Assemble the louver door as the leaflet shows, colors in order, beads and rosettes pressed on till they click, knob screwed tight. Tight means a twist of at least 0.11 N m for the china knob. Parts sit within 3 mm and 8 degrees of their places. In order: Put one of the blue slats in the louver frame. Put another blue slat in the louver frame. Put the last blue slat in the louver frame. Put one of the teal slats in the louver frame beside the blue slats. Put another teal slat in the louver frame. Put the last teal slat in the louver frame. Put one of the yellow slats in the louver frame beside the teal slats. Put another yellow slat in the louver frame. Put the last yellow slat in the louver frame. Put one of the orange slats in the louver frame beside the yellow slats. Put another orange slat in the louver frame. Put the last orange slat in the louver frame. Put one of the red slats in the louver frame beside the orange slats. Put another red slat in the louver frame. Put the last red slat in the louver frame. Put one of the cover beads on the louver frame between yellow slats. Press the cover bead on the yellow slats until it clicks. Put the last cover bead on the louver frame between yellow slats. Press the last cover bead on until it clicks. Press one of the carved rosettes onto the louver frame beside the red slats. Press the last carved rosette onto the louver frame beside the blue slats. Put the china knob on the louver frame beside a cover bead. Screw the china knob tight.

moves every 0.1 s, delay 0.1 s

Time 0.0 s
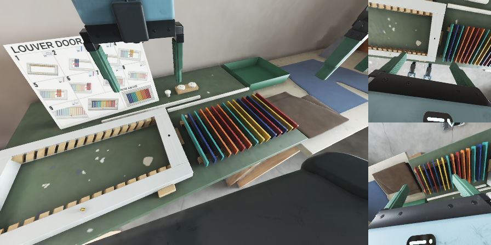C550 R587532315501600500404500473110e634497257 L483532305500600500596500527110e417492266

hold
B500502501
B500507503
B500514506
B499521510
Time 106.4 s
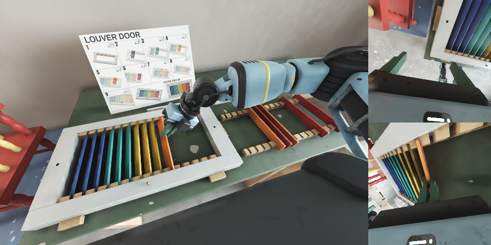C550 R481592311439577480574564519005e589532314 L401556259500600500596500527110e360526198

R497504499
R497504499
hold
hold
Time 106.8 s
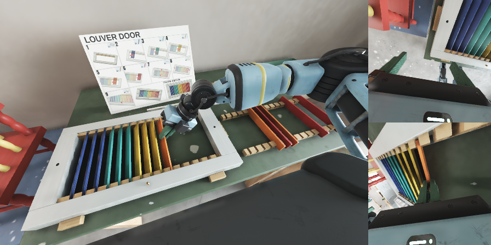C550 R480594311439577480574564519005e588533315 L401556259500600500596500527110e360526198

hold
R500500500500500500511
hold
hold
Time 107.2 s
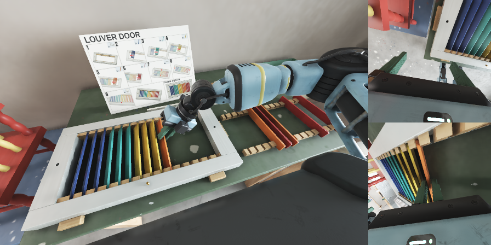C550 R480594311439577480574564519016e588533315 L401556259500600500596500527110e360526198

R500500500
R503497501
R509488503
R519480506500500499500
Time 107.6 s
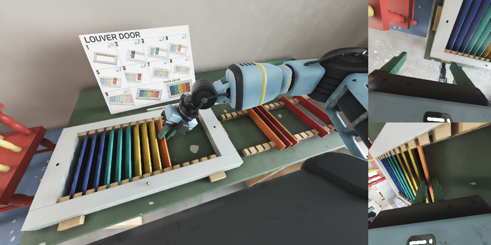C550 R482592311439577480574564520016e590532314 L401556259500600500596500527110e360526197

R534477509501500496500
R546481511502500493500e533485485
R555488512503500490500e535485481
R560496512503500487500e534489480
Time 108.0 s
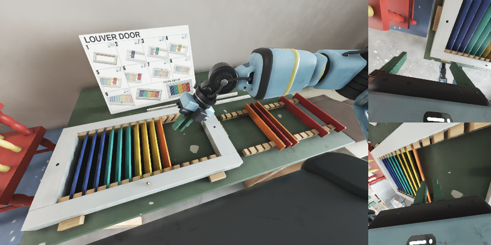C550 R497584315445581482579558521016e600528310 L401556259500600500596500527110e360526198

R562499512503500486500e532492479
R563498513504500486500
R562497512504500486500
R563498513504500485500
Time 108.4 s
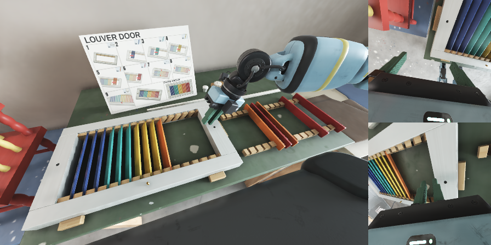C550 R524583320462591487588540524016e614524300 L401556259500600500596500527110e360526197

R563498513503500485500
R563498513503500486500e521498478
R563497513504500486500
R562497512504500486500
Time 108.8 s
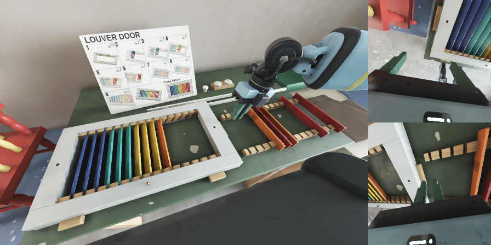C550 R552582326481598492595520526016e625524290 L401556259500600500596500527110e360526197

R557498511503500486500
R548500510503500488500
R531507507502500492500
R516511504
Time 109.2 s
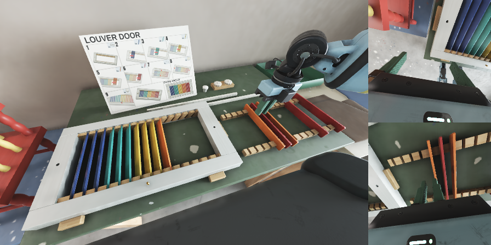C550 R575582330499600497596502526016e633528281 L401556259500600500596500527110e360526198

R506508502
hold
hold
R500509500
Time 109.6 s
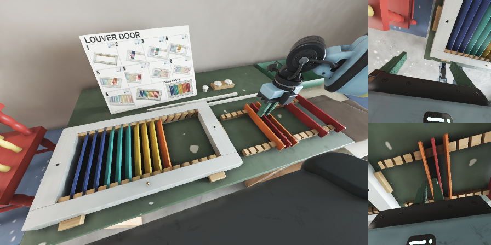C550 R576584330500600497596501526016e633528281 L401556259500600500596500527110e360526198

R500519500
R500521500
R500518499500500500484
R499511499
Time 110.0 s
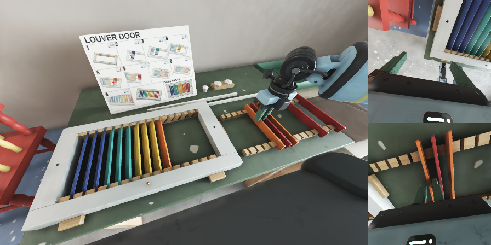C550 R576592330500600497596500526015e633530281 L401556259500600500596500527110e360526197

hold
hold
R500498501
R500489500
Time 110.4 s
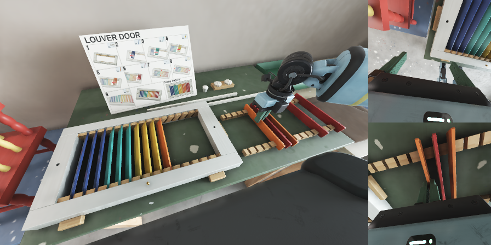C550 R576593330500600497596500526005e633531281 L401556259500600500596500527110e360526198

R499478500e500491498
R491468498499500502500
R479464496498499505500
R459478492496499509500
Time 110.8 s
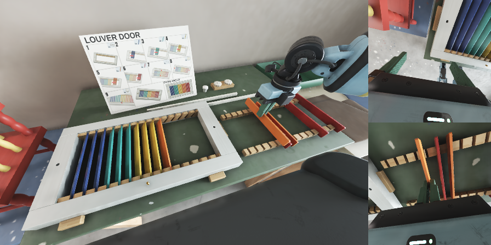C550 R572580329496600496596504527005e632526282 L401556259500600500596500527110e360526198

R441495489495500514500
R433503488494500516500e481494522
R432503488494500517500e478494523
R433502488494500517500e477498523
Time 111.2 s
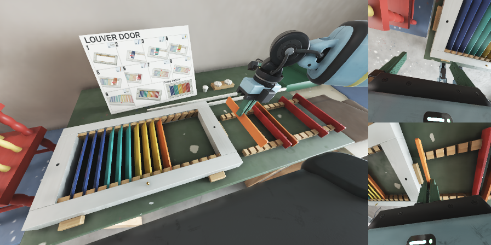C550 R544579324475596488593527526005e624523292 L401556259500600500596500527110e360526198

R433502488494499517500e476502523
R432502488494499517500e475505523
R433501488495500517500e471506523
R436502488495500516500e473509521
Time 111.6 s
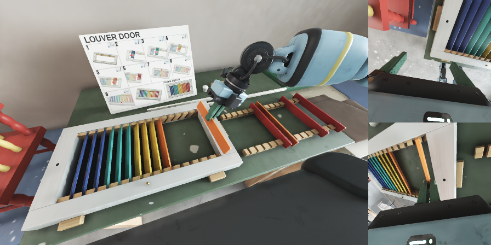C550 R515580319453586479583551523005e612524302 L401556259500600500596500527110e360526198

R443503489495500515500e473510519
R458508492497500510500
R475511495499501505500
R489508497
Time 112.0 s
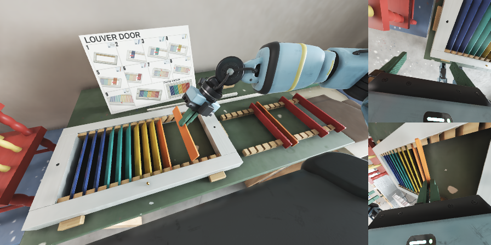C550 R496583315441577475575563520005e602528309 L401556259500600500596500527110e360526198

R497502499500500501500
R500500500
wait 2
R499501499
R498503498
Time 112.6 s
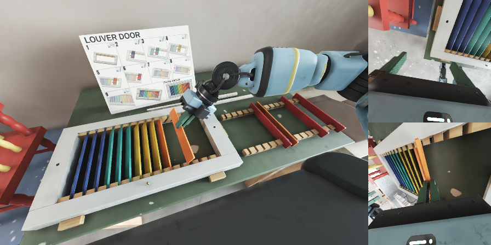C550 R496583315440576475574564520005e601529309 L401556259500600500596500527110e360526198

R497504498
R497504499
R497504500
R496504500
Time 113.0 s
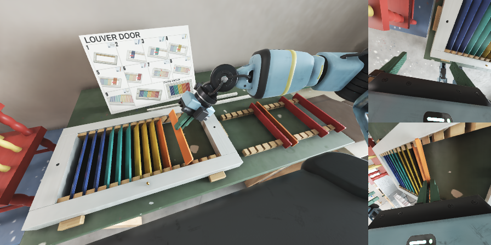C550 R494585314441577475574564520005e600529310 L401556259500600500596500527110e360526198

R496504500
R497505500501501501500
R498505499502502501500
R498504499502502501500
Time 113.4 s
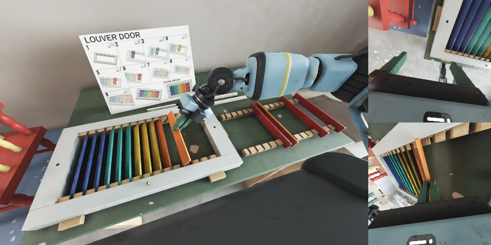C550 R493587314440576476574564520005e599530310 L401556259500600500596500527110e360526198

R497503499
R496504498502501500500
R496505498
R497505499
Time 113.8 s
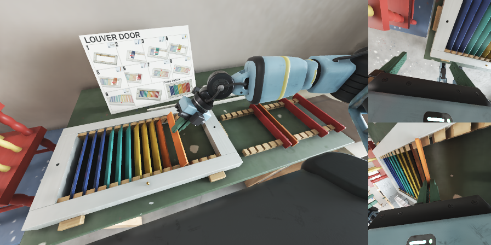C550 R491589314439577480574564520005e598530311 L401556259500600500596500527110e360526197

R497505499
R497505499
R496504499
R496504499
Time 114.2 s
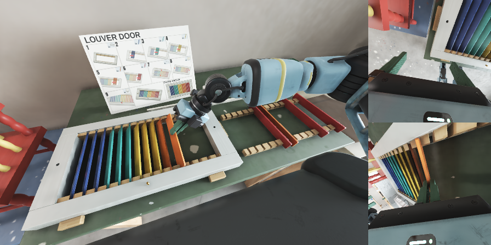C550 R490591313439577480574564519005e597530311 L401556259500600500596500527110e360526198

R497504499
R497504499
R497504499
R496504499
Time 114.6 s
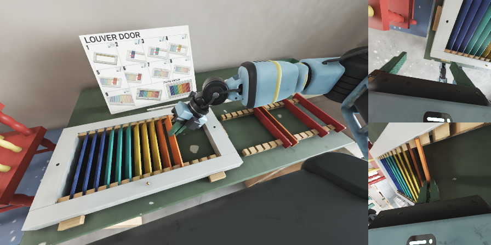C550 R488593313439577480574564519005e595531312 L401556259500600500596500527110e360526198

R496505499
hold
hold
hold
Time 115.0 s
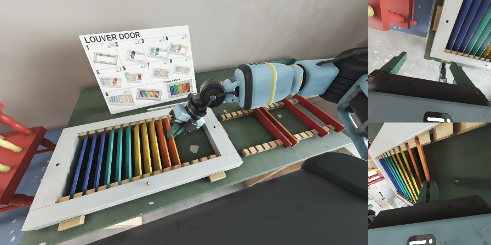C550 R487594312439577480574564519005e594532313 L401556259500600500596500527110e360526198

R500500500500500500511
hold
hold
hold
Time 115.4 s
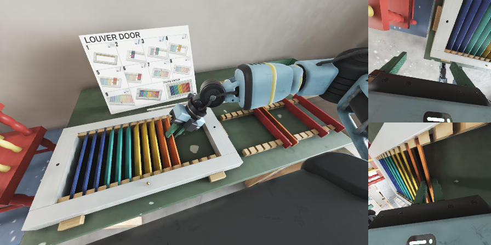C550 R487594312439577480574564519016e594532313 L401556259500600500596500527110e360526198

R503497501
R510488504
R522480507501500499500
R537477509502500496500
R550481512502500493500e535487481
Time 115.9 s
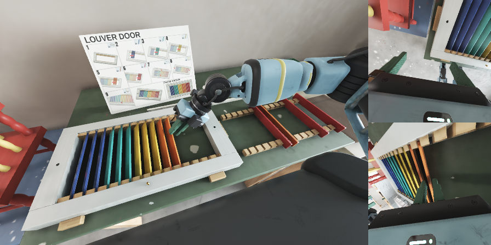C550 R494588314440578481575563520016e603529308 L401556259500600500596500527110e360526197

R559489513503500490500e535488477
R563496513503500487500
R566499514503500486500
R565498514503500486500
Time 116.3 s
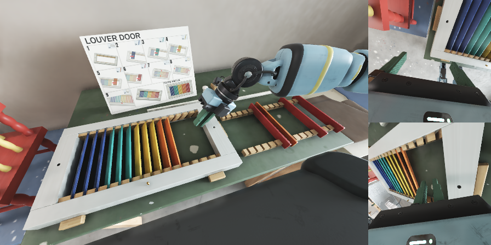C550 R516584320451586484583552522016e614526301 L401557259500600500596500527110e360526198

R566498514504500486500
R565498514504500486500e524499475
R567497514504500485500e521499476
R566496514503500485500e519504478
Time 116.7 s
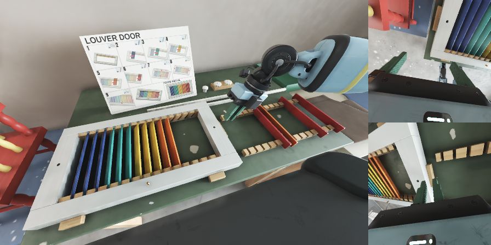C550 R545583325469594489591533525016e626526289 L401556259500600500596500527110e360526197

R566497514503500486500e516504479
R565498514504500486500
R561497513504500486500
R552499511503500488500
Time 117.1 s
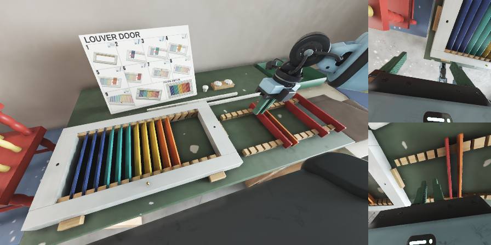C550 R577581331491599495596510526016e635528278 L401556259500600500596500527110e360526197

R535508507502500492500
R518512504501500496500
R506507502500500498500
R501502501
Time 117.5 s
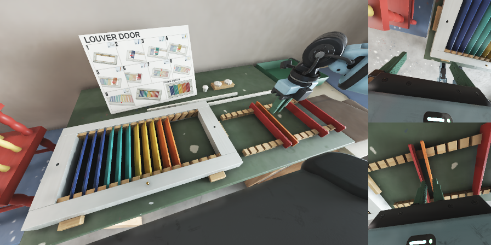C550 R590583334500600498596501527016e637530275 L401556259500600500596500527110e360526197

hold
hold
R500510500
R500519500
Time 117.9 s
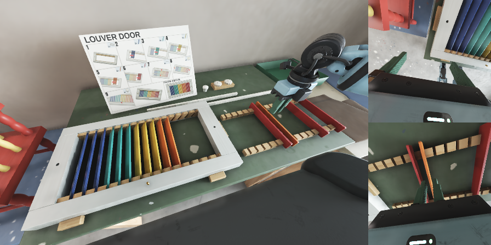C550 R590584334501600497596500527016e637531275 L401556259500600500596500527110e360526198

R500521500
R500518500500500500484
R500511500
hold
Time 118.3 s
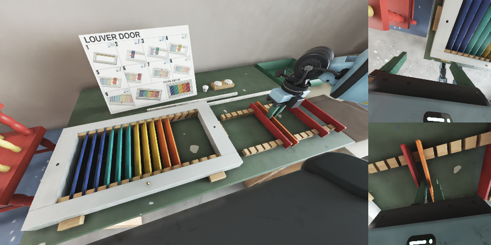C550 R590592334501600497596500527010e637532276 L401556259500600500596500527110e360526198

hold
R500500500
R500491500
R499480499
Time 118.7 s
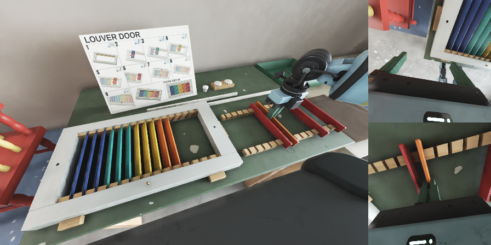C550 R590591334501600497596500527005e637532275 L401556259500600500596500527110e360526197

R494468498500500501500
R485464497499500503500e496488504
R465477494497500508500
R446492490495499512500
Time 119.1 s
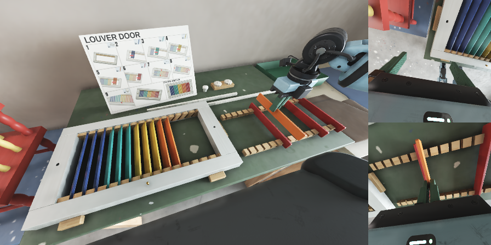C550 R582579333494600496596506526005e635528278 L401556259500600500596500527110e360526198

R438501488494499514500
R437502488495500515500
R437503488495500515500e485494519
R437502488495500515500e483494520
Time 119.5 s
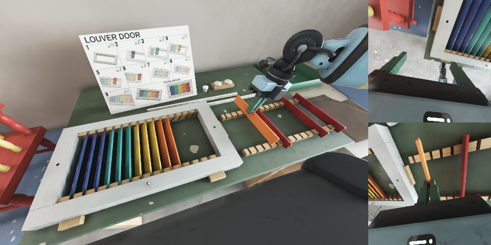C550 R554580327474596488592528526005e629526287 L401556259500600500596500527110e360526198

R437502488495500515500e479496522
R437502488495500515500e478498522
R437501488495499515500
R438501488495499515500
